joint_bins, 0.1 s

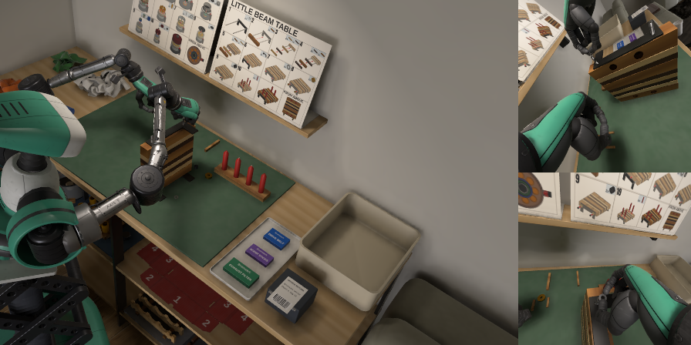R joints 107 -9 -69 60 53 -83 80, 619 200 1095, 4 33 -94, 99 -13 0, 3, tips 18 32 107, 19 57 109, 6 44 68, -10 42 61, -22 40 55. L joints 65 75 -32 99 99 -80 -22, 537 352 1031, 0 0 -100, -74 67 0, 0, tips 17 -40 106, 19 -51 107, 7 -44 67, -10 -41 60, -22 -40 55. Torso joints 209. Base. Camera 45 -1182 2232, 41 62 -67, 89 -44 14

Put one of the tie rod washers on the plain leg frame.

131 129 124 127 132 131 129 1 128 128 128 128 128 128 128 128 128 128 128 128 128 128 128 128 128 128 128 128 128 128 0 128 128 128 128 128 128 128 128 128 128 128 128 128 128 128 128 128 128 128
